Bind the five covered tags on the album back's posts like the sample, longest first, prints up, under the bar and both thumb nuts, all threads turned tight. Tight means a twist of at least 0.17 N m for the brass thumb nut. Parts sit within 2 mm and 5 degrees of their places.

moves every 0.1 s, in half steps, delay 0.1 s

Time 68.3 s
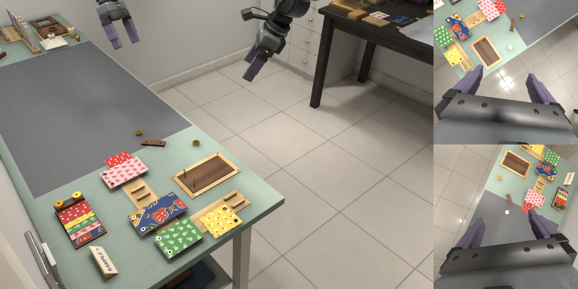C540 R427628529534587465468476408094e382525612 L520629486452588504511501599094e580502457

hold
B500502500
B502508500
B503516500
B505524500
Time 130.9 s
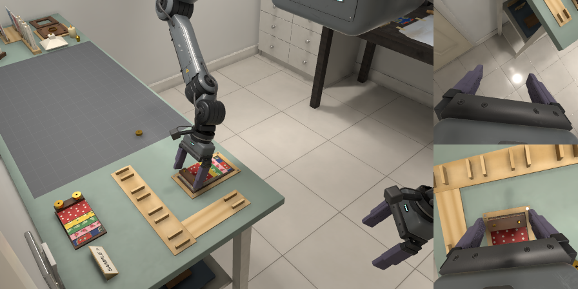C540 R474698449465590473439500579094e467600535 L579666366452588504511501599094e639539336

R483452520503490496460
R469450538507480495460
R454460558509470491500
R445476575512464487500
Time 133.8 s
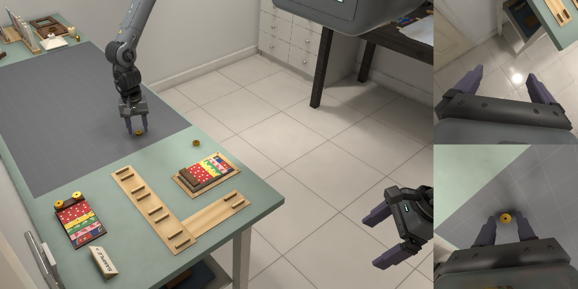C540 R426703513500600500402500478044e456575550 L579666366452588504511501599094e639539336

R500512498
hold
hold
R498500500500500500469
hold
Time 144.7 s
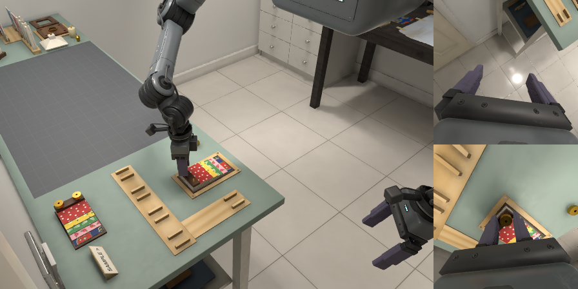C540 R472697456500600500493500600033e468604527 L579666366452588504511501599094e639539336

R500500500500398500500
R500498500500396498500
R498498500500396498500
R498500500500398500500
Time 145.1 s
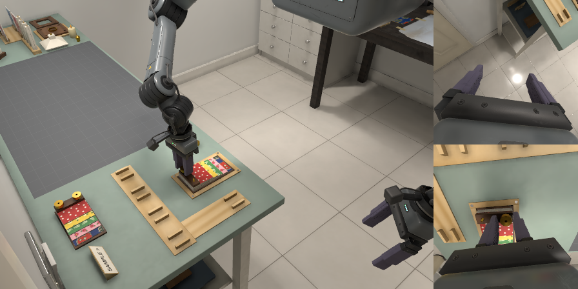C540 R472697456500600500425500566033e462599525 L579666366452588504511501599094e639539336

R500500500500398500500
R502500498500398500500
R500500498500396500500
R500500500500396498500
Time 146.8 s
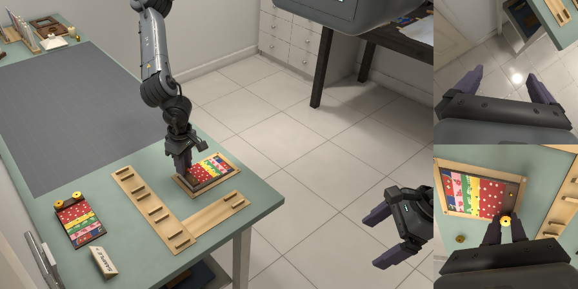C540 R472697456500600500448500415024e453589518 L579666366452588504511501599094e639539336

R500500500500544500500
R500502500500582500500
R500502500500600502500
R500500500500602502500
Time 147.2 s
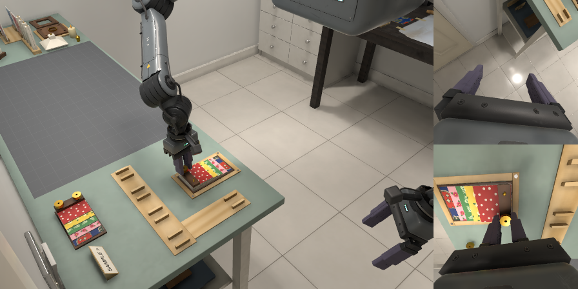C540 R472697456500600500423500436024e454591519 L579666366452588504511501599094e639539336

R500502500500602500500
R500502500500604500500
R500500500500604500500
R500500500500604500500
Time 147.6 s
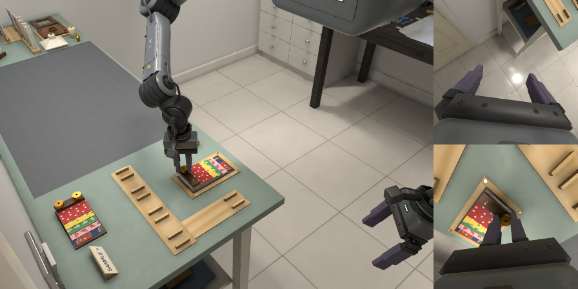C540 R472697456500600500400500509024e458595522 L579666366452588504511501599094e639539336

R500502500500604502500
R500502500500602502500
R500500500500602500500
R500500500500604500500e529526512
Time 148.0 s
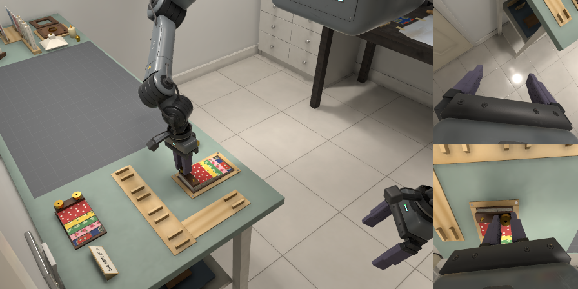C540 R472697456500600500436500577024e463599525 L579666366452588504511501599094e639539336

R500500500500604500500
R502502500500602500500
R500500498500602500500
R500500498500604500500
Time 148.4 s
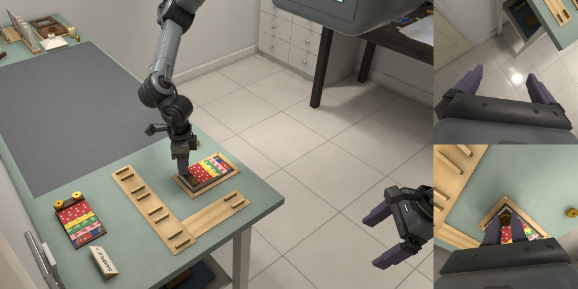C540 R471697456500600500509500600024e469605527 L579666366452588504511501599094e639539336

R500500498500604500500
R502502500500602500500
R500500500500602500500
R500500500500604500500
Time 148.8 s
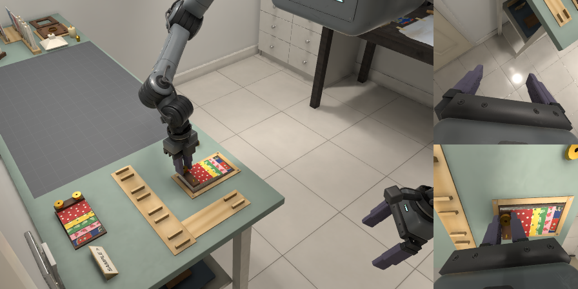C540 R472697456500600500577500564024e475609529 L579666366452588504511501599094e639539336

R500500500500604500500
R500500500500602500500
R500500498500602500500
R500500498500604500500e551526493
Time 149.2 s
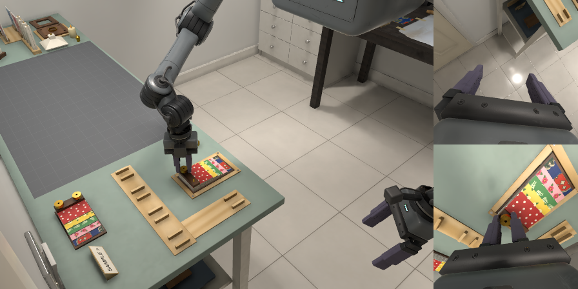C540 R472697456500600500600500491024e483614529 L579666366452588504511501599094e639539336

R500500500500604500500
R500500500500602500500
R500500500500602500500
R500500500500596500510
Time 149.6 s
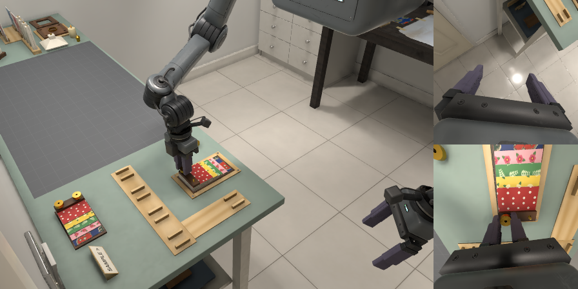C540 R472697456500600500564500423024e494619528 L579666366452588504511501599094e639539336

R500500500500560500500
hold
R500500500500502500500
hold
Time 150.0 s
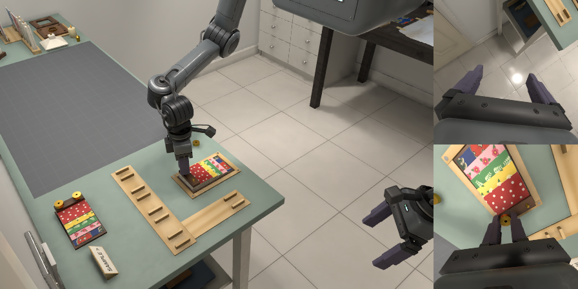C540 R472697456500600500523500403024e502622526 L579666366452588504511501599094e639539336

hold
hold
hold
R500500498500456500500
R500500498500414500500
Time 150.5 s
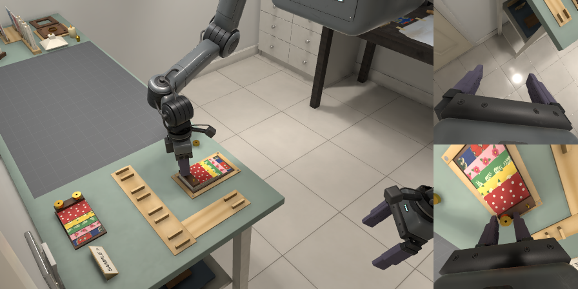C540 R472697456500600500523500403034e502622526 L579666366452588504511501599094e639539336

R496500501500398500500
R498500502500398500500
R500500500500398500500
R502500500500396500500
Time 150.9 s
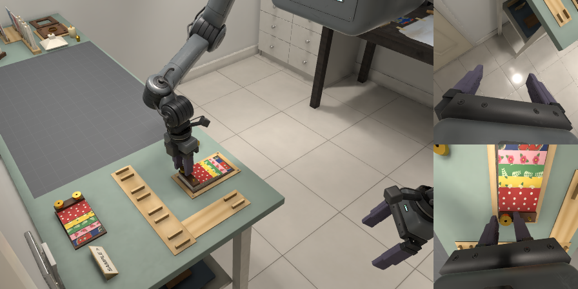C540 R471697456500600500581500442034e490618528 L579666366452588504511501599094e639539336

R500500500500396500500
R500500500500398500500
R500500500500398498500
R500500500500398498500
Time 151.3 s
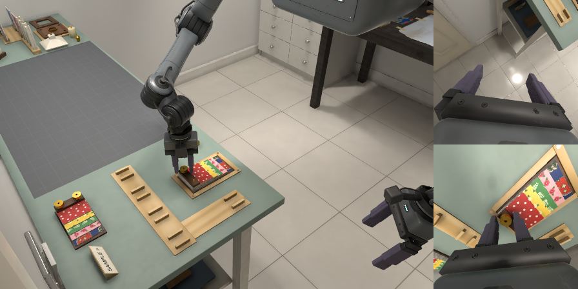C540 R472697456499600500599501516034e480612529 L579666366452588504511501599094e639539336

R500500500500396500500
R500500500500396500500
R500500500500398500500
R500498500500398500500
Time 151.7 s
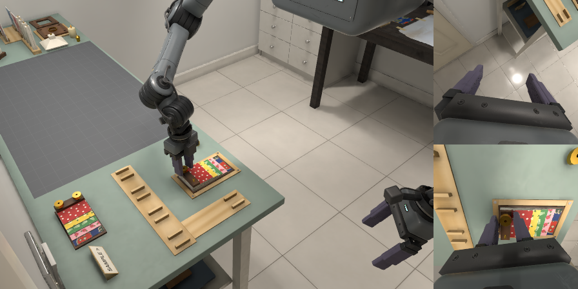C540 R472697456500600500558500581034e472607528 L579666366452588504511501599094e639539336

R502500500500396500500
R500500500500396500500
R500500500500398498500
R500500500500398498500
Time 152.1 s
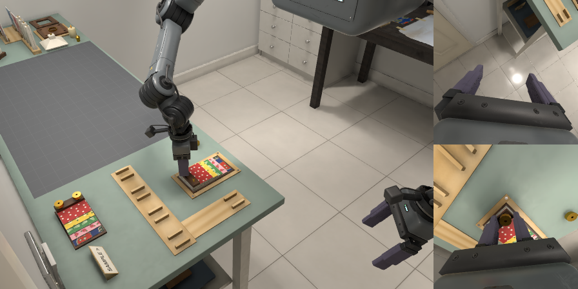C540 R472697456500600500493500600034e466603527 L579666366452588504511501599094e639539336

R500500500500396500500
R500500500500396500500
R500500500500398500500
R500498500500398500500
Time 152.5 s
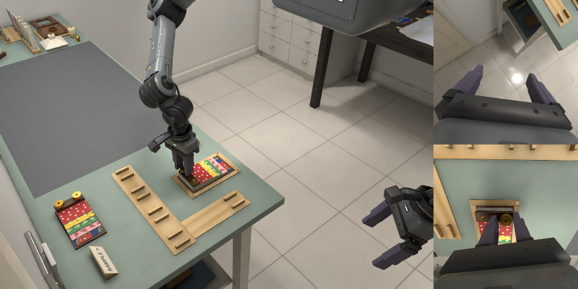C540 R472697456500600500419500558034e461598524 L579666366452588504511501599094e639539336

R500498500500398500500
R500500500500396498500
R500500498500396498500
R500500498500398500500
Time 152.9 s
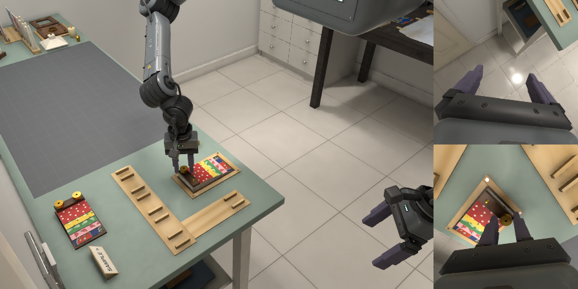C540 R472697456500600500401500484034e457594521 L579666366452588504511501599094e639539336

R500500500500398500500
R500500500500404500500
R500500500500440500500
R500500500
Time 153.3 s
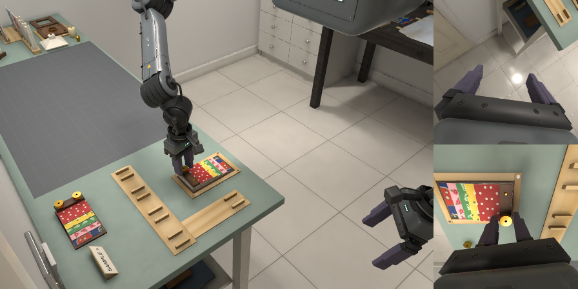C540 R472697456499600500440500420034e453590518 L579666366452588504511501599094e639539336

R500500500500498498500
R500500500500500498480
R500500500500500500500
hold
